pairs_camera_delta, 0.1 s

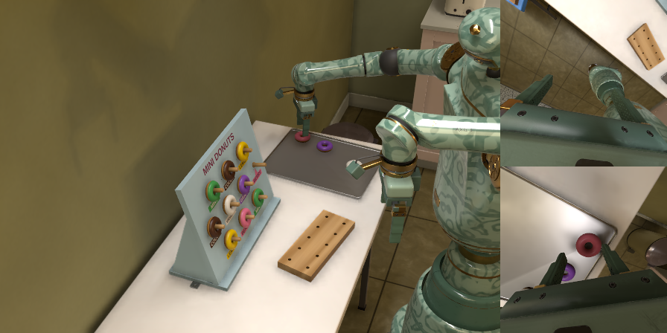R 185 -139 2215, 1 81 59, -19 -58 79, 66. L 282 101 1264, 4 80 60, 3 -60 80, 110. Base. Camera 1279, -4 -80 -60

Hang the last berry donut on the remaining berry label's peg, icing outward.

R: position x=+1 y=+0 z=+7 rotation rx=+0.4 ry=+0.1 rz=-1.1 | L: position x=+0 y=+0 z=+0 | base forward=+0 left=+0 turn_left=+0.0
